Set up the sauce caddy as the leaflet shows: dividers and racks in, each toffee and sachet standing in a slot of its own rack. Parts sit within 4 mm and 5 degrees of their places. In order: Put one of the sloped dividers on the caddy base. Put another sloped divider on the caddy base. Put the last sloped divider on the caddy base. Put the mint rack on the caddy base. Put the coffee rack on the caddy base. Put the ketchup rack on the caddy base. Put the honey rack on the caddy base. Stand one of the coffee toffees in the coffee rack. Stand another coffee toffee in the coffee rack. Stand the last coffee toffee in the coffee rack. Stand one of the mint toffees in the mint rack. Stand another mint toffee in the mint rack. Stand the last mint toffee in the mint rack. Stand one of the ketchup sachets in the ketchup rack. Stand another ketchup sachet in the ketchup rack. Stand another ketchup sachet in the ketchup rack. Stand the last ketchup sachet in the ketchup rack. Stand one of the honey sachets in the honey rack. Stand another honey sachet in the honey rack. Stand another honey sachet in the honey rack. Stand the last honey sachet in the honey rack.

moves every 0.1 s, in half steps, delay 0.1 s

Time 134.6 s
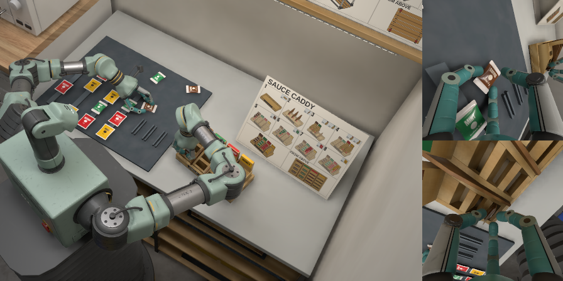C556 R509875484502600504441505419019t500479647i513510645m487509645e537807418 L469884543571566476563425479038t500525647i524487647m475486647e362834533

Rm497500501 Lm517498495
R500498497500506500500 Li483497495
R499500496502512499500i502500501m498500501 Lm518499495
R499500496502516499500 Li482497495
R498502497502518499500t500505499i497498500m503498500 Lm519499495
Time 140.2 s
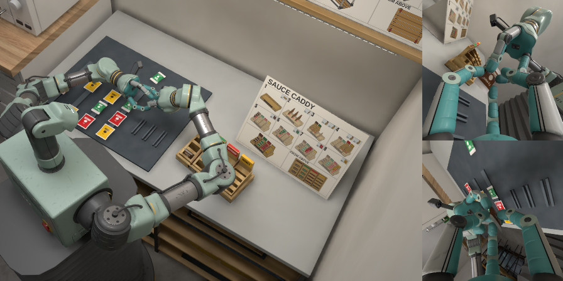C556 R479847519451574546482543411017t500485647i516509647m486508646e530817426 L475849522578494438487401492037t500525647i524488647m476487647e367850524

Rt500503499i498499499m501499499
Rt500508498i494497497m504498497
Ri492496497m505497497 Lt500509500i473499487m527502486
R500494497 L500494497t500517500i481494490m520497490
R499492496i493495497m504499499 L500492497t500517500i485491491m516494491
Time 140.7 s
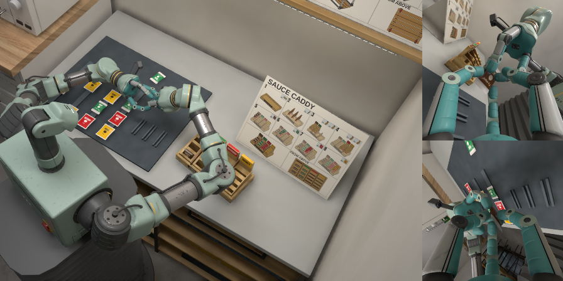C556 R479847519451574546482543411012t500487647i515509647m489505645e530817426 L475849522578494438487401492044t500533647i523485646m475486646e367850524

R499490496m503501499 L499490498i488492492m514494492
R499488496i493495496 L494490502i490493494m511495494
R502488496 L483490508i491493496m509496496
R505488494m502503500 L472490522500498503500t500496500i488496496m512498496
R511488489i492496496 L460488536501496507500t500495500i489499497m512499497
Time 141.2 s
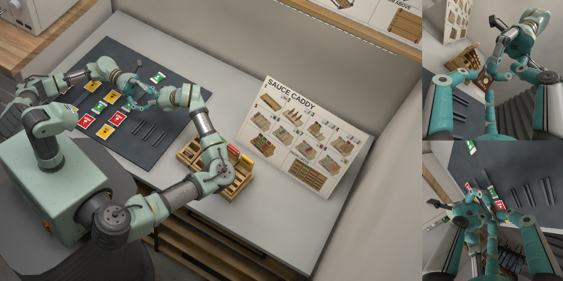C556 R479846519451574546482542411007t500491645i513507645m490505645e530816426 L473847523578494438487401492059t500543647i524474643m475477643e366849525

R523490480504492492500i497499499m501500500 L474496555502488519500i491502498m510500498
R537496466507478479500i499500500 L511516573504474535500i492503499m509501499
R556508452513458462500t500501500i500500501m501498500 L555538584505462552500i493504500m507502500
R561516448514450456500t500497502i504502503m497501502 L573544578506458554500i494504500m506503500
R545514460511460466500t500501502i500500503m501499502 L556530553504468538500i495505500m504503500
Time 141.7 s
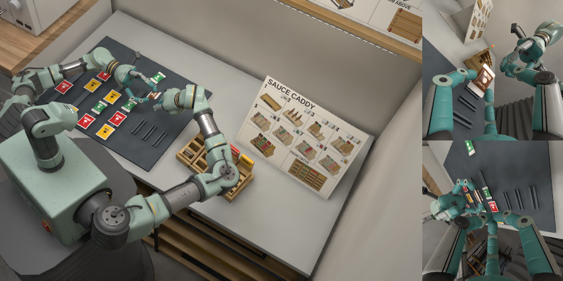C556 R487847513455579542503548412004t500492645i510505645m491506645e534812422 L477852537586515451511401490056t500539647i525475645m475477645e365842529

Rt500502502i499499502 Li497504500m503503500
Rt500505500i496498500m503498500 Li498504501m502502501
Ri495497500m504497500 Li499503501m501502501
Ri495497500m505497500 Li500502501m499502501
Ri495497500 Li502502500m498502500
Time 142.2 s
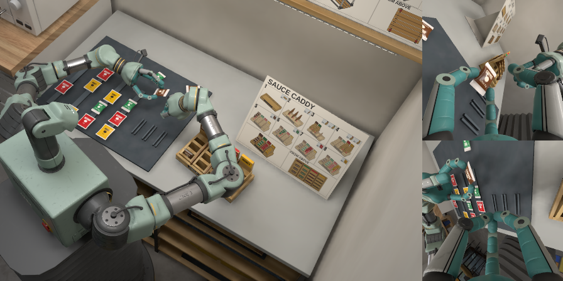C556 R490848510458582539516549415000t500494647i508505648m492505648e536810420 L480854541588522459520403490054t500539647i526480646m474479646e366840531

Rt500506498i494497497m505497497 Li503502500m496502500
Rt500506497i494497496m506497496 Li505502500m495502500
Rm505497496 Li506500500m494500500
Ri494496496
Rm505496497
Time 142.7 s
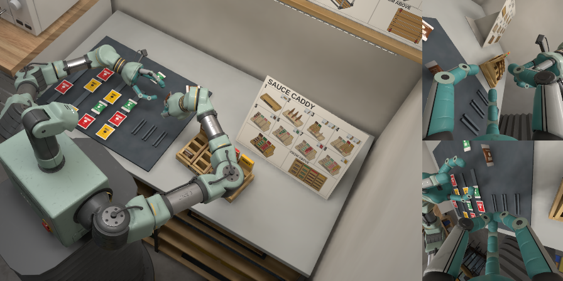C556 R490848510458582539516549415000t500494647i507505647m493505647e536810420 L481854541588522459520403490060t500539647i532481647m467481646e367840531

Lm499499500
hold
R503494488496506501500t500503498i496498497m504498497 L500496497499500506500
R510490470488518504500t500494499i503502499m497502499 L502494499496498518500
R525480440473540508500t500487500i511506500m489506500 L503490500495494539500
R541470405459564512500t500487499i513507500m487507500 L506486501493488563500
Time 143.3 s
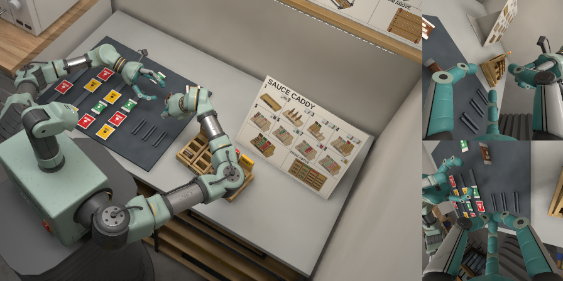C556 R491847507460583538509545411006t500489646i509506646m491506646e537809418 L481854541587528459528404492061t500539647i533481647m467481646e367837532

R551460377445586514500t500488500 L507482502492480582500
R558456359441598515500 L508480507493472592500
R560456352440606514500i502501500m498501500 L507480509496464596500
R561456349442610510500 L509480511499458597500
R562456351445614507500 L509480511505452595500
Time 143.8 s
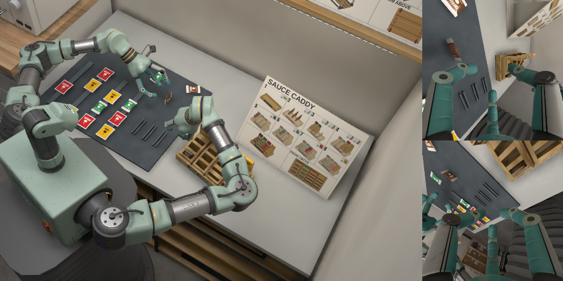C556 R500841484470591529455513412030t500477646i520512647m480512647e544802405 L482853542566567467572430502061t500539647i534481647m467480646e373821540

R561454349447616503500 L511482511509450594500
R561454349450618501500 L512482509514446590500
R561454349455618497500 L513484507520444588500
R561456349459620493500 L512490506528442575500
R561456349464622490500 L511504504534440554500
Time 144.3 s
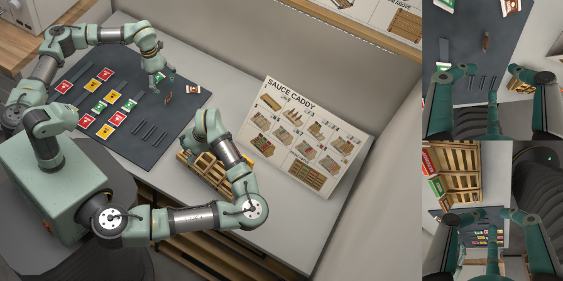C556 R514832452487598513403491478030t500477646i520512647m480512647e549790382 L483852545517598492594486532061t500539647i534481646m467480646e402797542

R555458359469614489500 L508520504541438527500
R549462376475600487500 L505538504548438500500
R535470407481576489500 L504550505552438482500
R520482444488548491500 L504558502552440470500
L505560504552442460500e499544498
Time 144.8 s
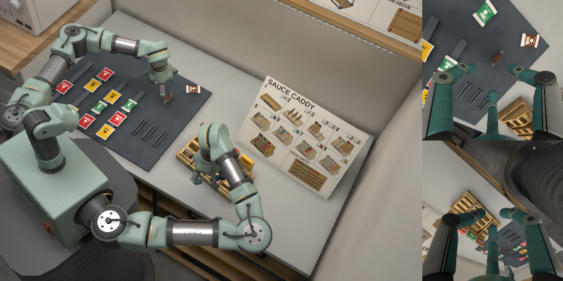C556 R523826430499600502408499540030t500477646i520512647m480512647e548784365 L484859547509596528574475562061t500539647i534481646m467480646e409798540

R503494490 L507562502551446455500e509532495
L507558502547450453500e522510493
L507552499541458455500e546474487
Re501504504 L506546501535464457500e571436478
L506542511527470464500e587428468
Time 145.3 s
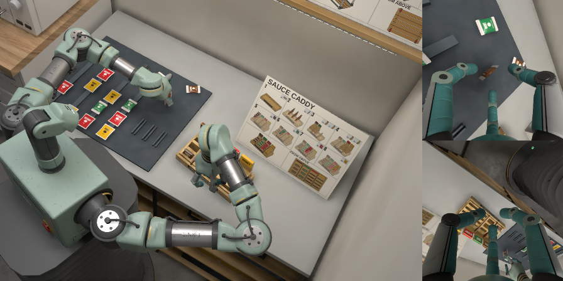C556 R524825428500600500410500544030t500477646i520512647m480512647e548784365 L486870549521578559539438568061t500539647i534481646m467480646e414798539

L506540524522476470500e586438464
L503538536514484479500e562470472
L496532541e532496486
L484520538e500502500
L470510530e486492505
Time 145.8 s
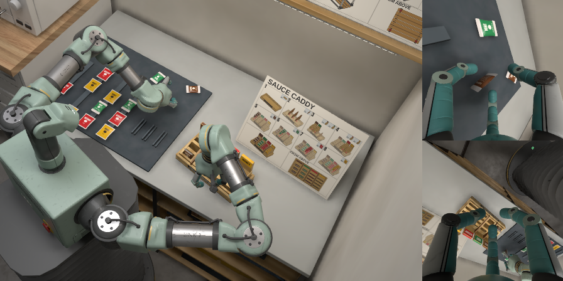C556 R524825428500600500410500544030t500477646i520512647m480512647e548784365 L488877555524568569523427564061t500539647i534481646m467480646e424790534

L463502521e486488505
L466492509e490478503
L477484487
L493476468
L502474460
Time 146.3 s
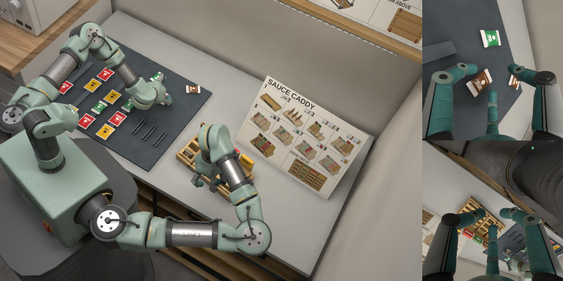C556 R524825428500600500410500543030t500477646i520512647m480512647e548784365 L482877557524568569522427564061t500539647i534481646m467480646e422787535

L504480466
L504486479
hold
hold
hold
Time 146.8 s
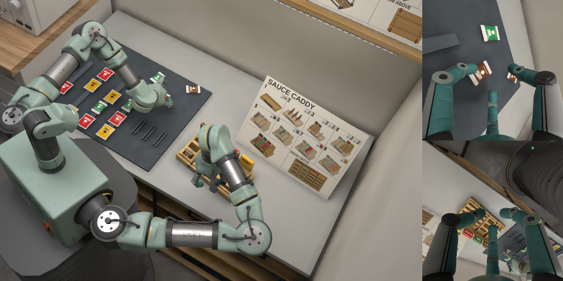C556 R524825428500600500410500543030t500477646i520512647m480512647e548784365 L483874552524568569522427565061t500539647i534481646m467480646e424784534

hold
hold
hold
R496498501 L496498501
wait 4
L501506504
L503516510
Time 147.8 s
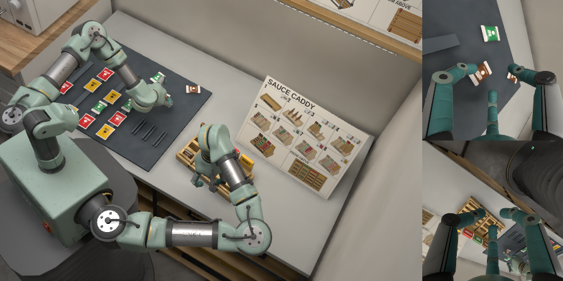C556 R523825429500600500410500543030t500477646i520512647m480512647e548784365 L483874552524568569522427565061t500539647i534481646m467480646e424784534

L506532521
L509542528e513540497
L510546530502502499500e515542496
L509542528e512534496
L506530518
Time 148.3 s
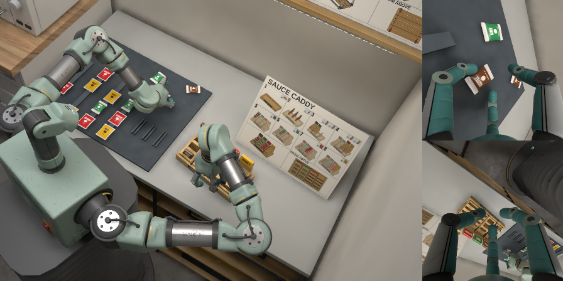C556 R524825429500600500410500543030t500477646i520512647m480512647e548784365 L485882557524568569523427564061t500539647i534481646m467480646e426790534

L503516510t500495500i496502500m503502500
L500508503t500487500i490506500m510506500
Ri498499499m501499500 L497510502
R495498504500496500500i500499500 Lt500497499i497501499m503501499
R491500512501488502500 Lt500491497i487506496m512506496
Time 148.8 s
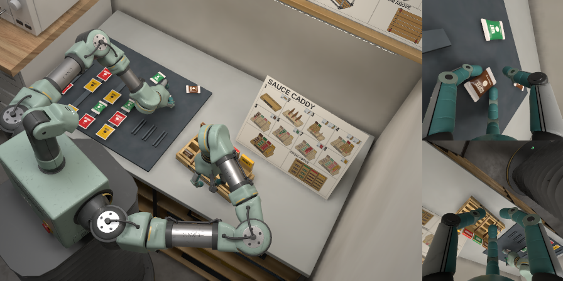C556 R523825428500600500410500543029t500477646i519511646m481511647e548784365 L486884558525568569523427564042t500527647i526487646m473487646e426792533

R481504535505464504500 Lt500484493i479510491m521510491
R472508562511438507500m499500500 Lt500478490i472513486m528513486
R460512589516410508500 Lt500485493
R452514605519392508500 Lt500497499i478506490m522505490
R448516616525382506500 Lt500518509i499492503m502492503
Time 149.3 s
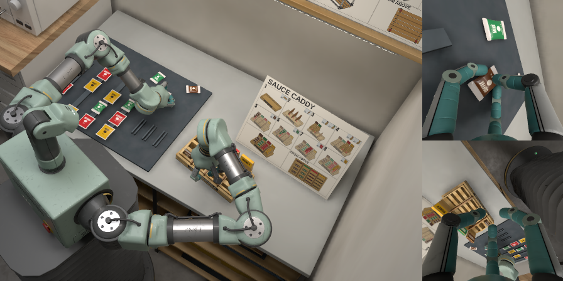C556 R519827441495600506400495503029t500477646i520511647m480511647e549785375 L486885558525568569523427564022t500507638i524496644m475496644e426793533

R446518620528378504500 L499494498i498490504m502490504
R446518620531376501500 L499486498i498490503m503490503
R446518620534376499500 L499474498i496493501m504494501
R446518620538378496500 L498456491493498498500i495494500m506494500
R447518622541378494500 L498436481484492495500i494497499e478448507
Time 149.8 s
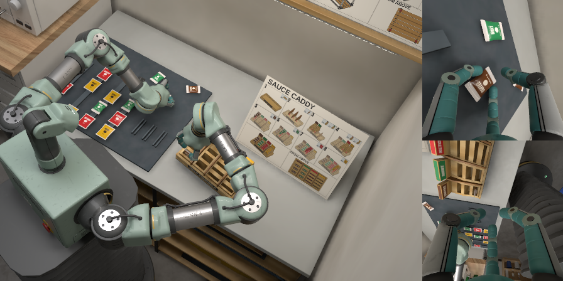C556 R509831465484597517431501428029t500477646i520511647m480511647e547789393 L486882558525568569522427564041t500526647i525484648m474484649e425791534

R446520620544380491500 L498428458461482489500m507498498e466444511
R448518619546380487500i500501500 L498428436442470484500i493501498m507501498
R448518619549382485500 L498430416425458482500i492503497m508502497
R449518618552386482500 L499432404417450484500i492504497m508503497
R452518608549396482500 L500434399410444489500i491504497m509504497
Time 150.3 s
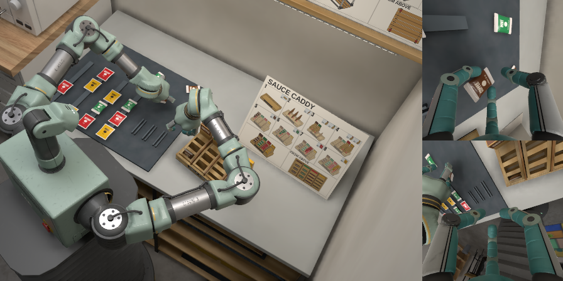C556 R499835489473592528504530405030t500477646i520512647m480511647e542793409 L485870546520587545501454589041t500526647i525484648m475483648e416781537

R460516592545412483500 L502436398410442494500i491504497m510504496
R472510562531440488500 L502436395408438503500i490504497m510504496
R484504535519466493500 L502438395412438510500i490504496m511504496
R493498513509484495500 L504438394413436519500i489503496
R497498502 L502442398417440524500i488503496m511503496
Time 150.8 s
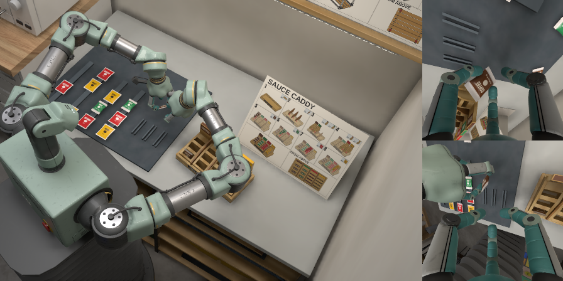C556 R494837502468589534543545422030t500477646i520512647m480511647e539795417 L485860527510599500466503594039t500526647i525487647m475487647e412781538

L501450413432450523500m512502496
L500462434449464519500i488503496m513502496
L499476460470478513500i487503496
Lm514502496
Li486502496
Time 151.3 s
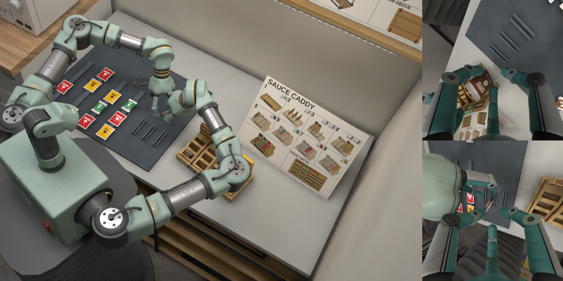C556 R494837502468589534544545423030t500477646i520512647m480511647e538795417 L485852513502593464439530574038t500526647i525487647m475487647e414785538

Lm515502496
L499496496498500501500i485502496
Lm516502495
Li484502495
L499498498
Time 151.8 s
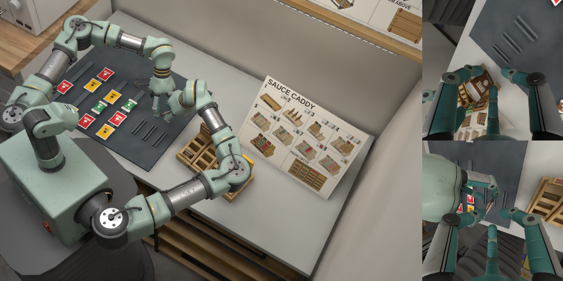C556 R494837502468589534544545423030t500477646i520512647m480511647e538795417 L485852512501593463439530573038t500526647i525487647m475488647e414785538

Li483502495m517501495
hold
R500498497 Li482503494m518501494
hold
Li481503494
Li481503493m519502493
hold
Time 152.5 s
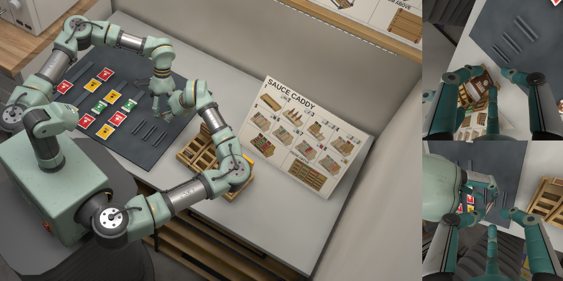C556 R494838502468589534544545423030t500477646i520512647m480511647e539796417 L485852512501593463439530573038t500526647i524487647m476487647e414785538

Li480503493m520502493
hold
R496502498503500500500
R493512501505502504500 Li479503492m521502492
R488528507506502505500
R483544513508502507500 Li478503492m522503492
R481552517506502505500
R479552519 Lm522503491
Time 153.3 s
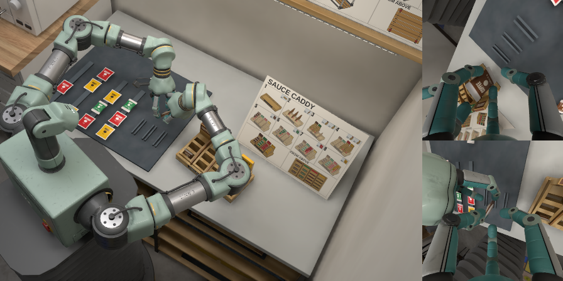C556 R492842504466587537543549424030t500477646i520512647m480511647e538802417 L485852512501593463439530573038t500526647i524487647m476487647e414785538

R481538515 Li477503491m523503491
R488522507503500500500
hold
Li476503491m524503491
R499498498t500504500i495497500m504498500 Li476503490m524503490
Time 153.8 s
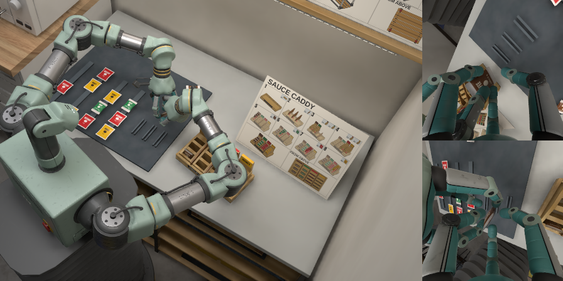C556 R490849506465585539542551425030t500477646i520512647m480511647e537806419 L485852512501593463439530573038t500526647i524487647m476487647e414785538

hold
Rt500504500i495497500m504498500 Li475503490m525503490
R499498498t500504500i495497500m505498500
Rt500505500i495497500m504498500 Li475503490
Rt500499500i495497500m505497500 Li474503489m526503489
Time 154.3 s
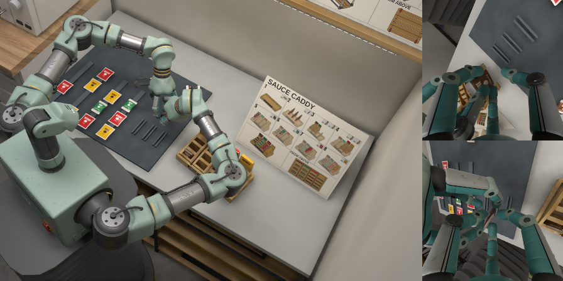C556 R490849506465585539542551425019t500481646i515509647m484509647e537806419 L485852512501593463439530573038t500526647i524487647m476487647e414785538

Rt500499500i499499500m505497500
Ri499499499m505497500 Lm527503489
Rm505496500 Li473503489
Rm506496499
Rm506496499 Lm528503488
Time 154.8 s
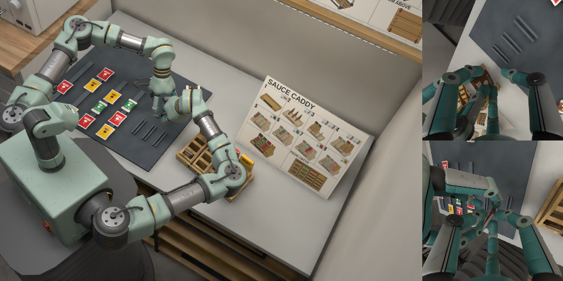C556 R490849506465585539542551425014t500481647i512507647m490506648e537806419 L485852512501593463439530573038t500526647i524487647m476487647e414785538

Rt500504498i496498498m504496497
Rt500507497i493496496m507494495 Li472502489
Li472502488m529503488
R499496498 Lt500509500i479498491m521498490
R499494498i497497499 L499494496t500517500i488493493m513493492
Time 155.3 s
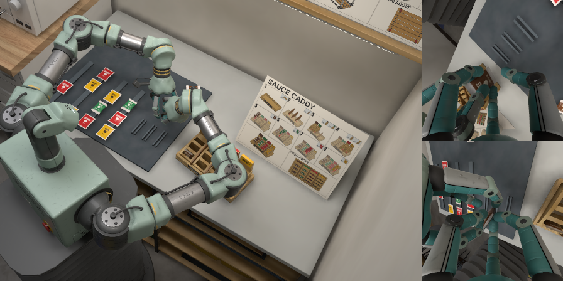C556 R490849506465585539542551425009t500481647i508506645m494506647e537806419 L485852512501593463439530573038t500526647i524487647m476487647e414785538

R499492498 L499492496t500517500i492491494m510491493
R499490498 L499490496t500510500i494491495m507491495
R498492497 L501488494i497492497m505492497
Ri497496498m503493497 Li498492498m503493498
Li500495500m502493499
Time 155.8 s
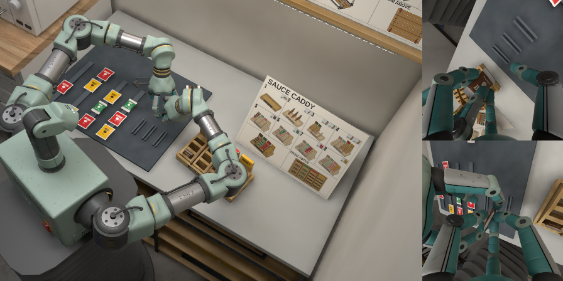C556 R490847506466585539542551425008t500482646i508506646m495506646e537805419 L485851512501593463438530573058t500543647i525477643m475478643e414784538

Li502498501m500494501
L499496498i504500502m497496502
R499498498 Li506501502m495499502
Li509503503m491503503
L494500505i508504502m491505502
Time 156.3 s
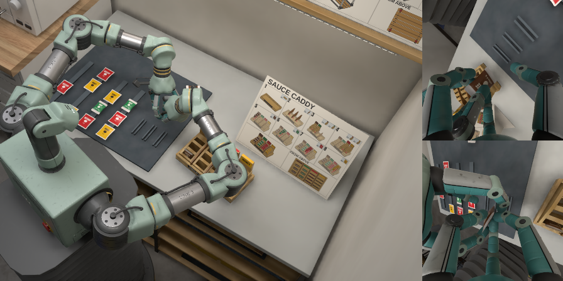C556 R490847506465585539542551425008t500481646i508505645m494506646e537805419 L485851512501593463439530573066t500543647i530474645m472471644e414784538

R500496497 L487502515i506503501m492506502
R502492493 L477506533502502496500t500498500i499504500m499507501
R505484491i498497498m502493497 L469512554504508492500t500490498i488508497m511510497
R513484485502488493500 L477518571510522480500t500497499i497503499m503503499
R523490480508468484500 L497524578517544464500t500488498i487508497m513508497
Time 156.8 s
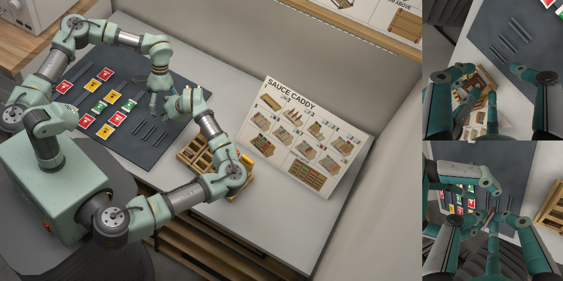C556 R490846506466585539542551425008t500481647i508505645m494505646e538804418 L482852518503593464441531575057t500538646i531482645m469482646e409785540

R536504475511442471500 L521530580526564449500t500502501i504498502m496498502
R548516470515418461500i497497498m505495497 L538534579536578439500
R557526469519400455500 L547534580544586436500i507496502m493496502
R558530468519390453500 L551534579552588437500
R560532466520384454500 L553534578558590440500
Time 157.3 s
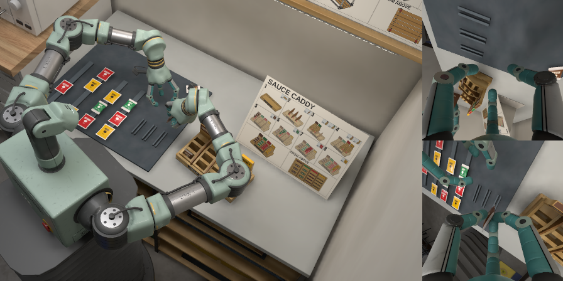C556 R498849501469590531579543457008t500481647i508505645m494506646e539798415 L488859534523594476491527596060t500539647i533481647m468481647e404791542

R560534466519380455500 L553536578564588443500
R560534466517378459500 L554536580571586448500
R560534466513378462500 L553536578576584451500
R558534468511382466500 L553536578581582458500
R554534471511390471500 L553536578586578461500
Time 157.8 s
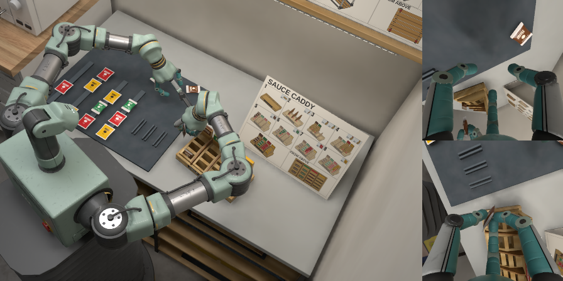C556 R510856494475595518593518533008t500481647i508505645m495506646e540793414 L499866550549587495549478585061t500539647i534481647m467481647e402800542

R543532477508410478500 L554536577590574466500
R528530484505440486500 L553534575591570470500
R514524489501466492500 L546530563581558478500
R505516494 L533522546562540485500
R501508494 L520512525540524489500
